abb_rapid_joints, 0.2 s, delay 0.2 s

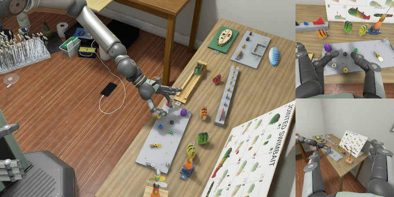R joints 5 27 15 140 -66 -4 146, 478 -98 414, 55 83 -7, 83 -54 16, 126, tips 0 -75 145, 23 74 147, 0 74 147, -23 74 147. L joints -13 59 -10 102 -7 -26 153, 583 472 86, 82 6 -57, 6 -100 -2, 30, tips 0 25 145, 23 -101 131, 0 -23 146, -23 -100 131. Torso joints 809. Base. Camera 971 -262 1075, -36 55 -75, 82 57 3
T_ROB_R: MoveAbsJ [4.8,26.8,15.1,139.6,-65.5,-3.9,146.0], vmax, fine, tool0;
T_ROB_R: g_MoveTo 126.1;
T_ROB_R: Set_thumb [0.0,-75.3,145.1];
T_ROB_R: Set_index [23.0,73.6,146.7];
T_ROB_R: Set_middle [0.0,73.6,146.7];
T_ROB_R: Set_ring [-23.0,73.6,146.7];
T_ROB_L: MoveAbsJ [-12.9,59.1,-10.4,101.6,-7.3,-25.6,152.9], vmax, fine, tool0;
T_ROB_L: g_MoveTo 30.1;
T_ROB_L: Set_thumb [0.0,25.0,144.6];
T_ROB_L: Set_index [23.0,-100.7,130.9];
T_ROB_L: Set_middle [0.0,-22.8,146.0];
T_ROB_L: Set_ring [-23.0,-100.5,131.1];
Set_torso [809.4];
Set_base [0.0,0.0,0.0];

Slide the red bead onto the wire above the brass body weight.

T_ROB_R: MoveAbsJ [4.9,26.9,15.1,139.5,-65.5,-3.9,146.1], vmax, fine, tool0;
T_ROB_L: MoveAbsJ [-23.6,59.6,-0.8,97.5,-6.6,-19.0,154.9], vmax, fine, tool0;
T_ROB_L: g_MoveTo 31.0;
T_ROB_L: Set_thumb [0.0,25.6,144.5];
T_ROB_L: Set_index [23.0,-103.3,128.3];
T_ROB_L: Set_middle [0.0,-23.1,145.9];
T_ROB_L: Set_ring [-23.0,-102.9,128.8];
Set_base [0.0,0.1,0.0];
